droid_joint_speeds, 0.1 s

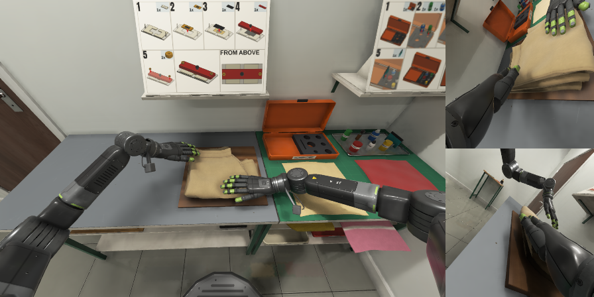R joints 65 47 -97 89 -23 36 74, 419 -81 -13, 3 49 -87, 3 87 49, 29, tips 56 104 74, 27 143 97, 5 153 102, -17 144 98, -40 122 86. L joints 44 40 -38 93 68 -66 -29, 536 190 56, 11 0 -99, -55 83 -6, 26, tips 55 -104 74, 27 -143 97, 4 -146 109, -18 -145 97, -39 -123 85. Torso joints 270. Base. Head 0 41. Camera 103 0 583, 71 0 -70, 0 -100 0

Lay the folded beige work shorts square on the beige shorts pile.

[0.00, 0.00, 0.00, 0.00, 0.00, 0.00, -0.01, 0.85, -0.003, -0.003, 0.010, 0.000, 0.000, 0.000, 0.000, 0.000, 0.000, 0.000, 0.000, 0.000, -0.005, 0.017, -0.021, -0.25, 0.05, 0.09, 0.31, -0.25, 0.25, 0.42, 0.70, 0.000, 0.000, 0.000, 0.000, 0.000, 0.000, 0.000, 0.000, 0.000, 0.000, 0.000, 0.000, 0.000, 0.000, 0.000, 0.000, 0.000, 0.000, 0.00, 0.00, 0.00]
